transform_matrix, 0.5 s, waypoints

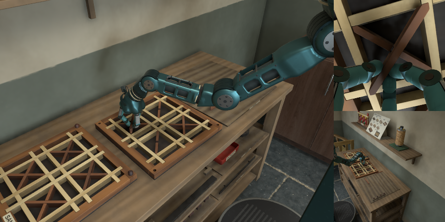R 597 316 54, 13 -4 -99, -72 -69 -7, 6, tips 0 -18 153, 7 4 151, -7 4 151. Base. Camera -98 803 745, 57 -56 -60, -70 -71 0
matrix: 0.684 -0.717 0.134 0.597 -0.719 -0.694 -0.042 0.316 0.124 -0.068 -0.990 0.054; gripper: 0.006; thumb: 0.000 -0.018 0.153; index: 0.007 0.004 0.151; middle: -0.007 0.004 0.151
base: 0.000 0.000 0.000

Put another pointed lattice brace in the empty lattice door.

matrix: 0.684 -0.717 0.135 0.596 -0.719 -0.694 -0.041 0.316 0.123 -0.069 -0.990 0.048; gripper: 0.000; thumb: 0.000 -0.010 0.149; index: 0.003 0.002 0.149; middle: -0.002 0.002 0.149
